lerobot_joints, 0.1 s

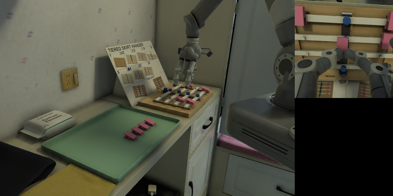R joints 18 32 9 98 -22 60 -141, 613 -102 115, -1 1 -100, -47 88 1, 1, tips 0 -14 176, 30 95 176, 0 10 178, -30 94 177. Torso joints 755. Base. Camera -228 649 418, 80 -49 -34, -51 -86 2
{"j1.pos": 17.8, "j2.pos": 31.7, "j3.pos": 9.3, "j4.pos": 98.0, "j5.pos": -21.9, "j6.pos": 59.9, "j7.pos": -140.5, "grip.pos": 1, "thumb_x.pos": 0.0, "thumb_y.pos": -13.8, "thumb_z.pos": 176.1, "index_x.pos": 30.3, "index_y.pos": 94.5, "index_z.pos": 176.1, "middle_x.pos": 0.0, "middle_y.pos": 10.4, "middle_z.pos": 178.3, "ring_x.pos": -30.3, "ring_y.pos": 94.4, "ring_z.pos": 176.5, "t1.pos": 755.3, "forward.pos": 0.0, "left.pos": 0.0, "turn_left.pos": 0.0}

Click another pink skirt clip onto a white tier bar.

{"j1.pos": 21.0, "j2.pos": 35.7, "j3.pos": 8.8, "j4.pos": 91.3, "j5.pos": -23.0, "j6.pos": 62.8, "j7.pos": -145.5, "grip.pos": 0, "thumb_x.pos": 0.0, "thumb_y.pos": -6.8, "thumb_z.pos": 173.1, "index_x.pos": 30.3, "index_y.pos": 94.1, "index_z.pos": 176.2, "middle_x.pos": 0.0, "middle_y.pos": -0.7, "middle_z.pos": 173.1, "ring_x.pos": -30.3, "ring_y.pos": 94.3, "ring_z.pos": 176.6, "t1.pos": 755.2, "forward.pos": 0.0, "left.pos": 0.0, "turn_left.pos": 0.0}
